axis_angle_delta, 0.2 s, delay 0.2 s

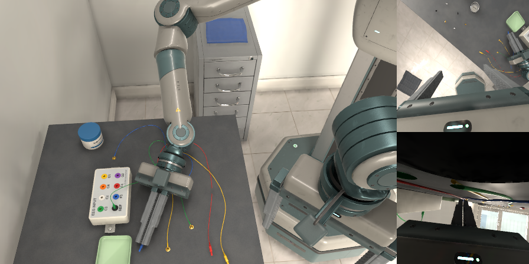R 810 -266 15, 90 28 -34, -30 95 0, 4. L 720 35 267, 0 0 -100, 0 -100 0, 128. Camera 976 16 784, -50 -38 -78, -60 80 0

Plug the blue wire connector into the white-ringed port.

right position: 0.0 0.0 0.8; rotation: -0.75 0.55 -0.36 0.2; gripper: 0.0
left position: 0.0 0.0 0.0; rotation: -0.66 -0.74 -0.13 0.1
